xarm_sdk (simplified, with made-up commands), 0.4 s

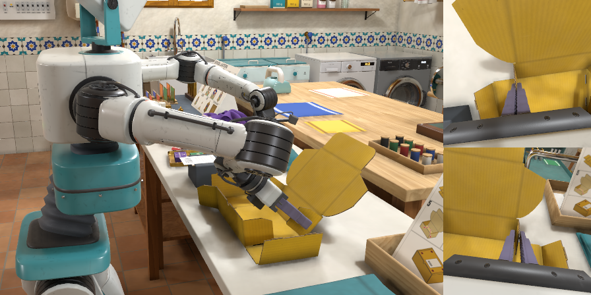R 522 -149 53, 74 -1 -67, -1 -100 0, 14. L 512 82 59, 5 0 -100, -1 -100 0, 2. Base. Camera 0 -1149 578, 28 91 -29, 96 -29 1
right.set_servo_cartesian([521.8, -148.6, 53.4, -179.8, -47.7, -0.8])
right.set_gripper_position(96)
left.set_servo_cartesian([512.4, 82.4, 59.0, 179.9, -3.0, -0.8])
left.set_gripper_position(15)
base.move(0.0, 0.0, 0.0)

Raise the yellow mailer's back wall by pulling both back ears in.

right.set_servo_cartesian([511.0, -150.1, 66.4, -179.9, -44.3, -0.8])
right.set_gripper_position(201)
left.set_servo_cartesian([509.7, 83.7, 57.2, 180.0, -6.9, -0.6])
left.set_gripper_position(0)
base.move(-0.1, 0.0, 0.0)
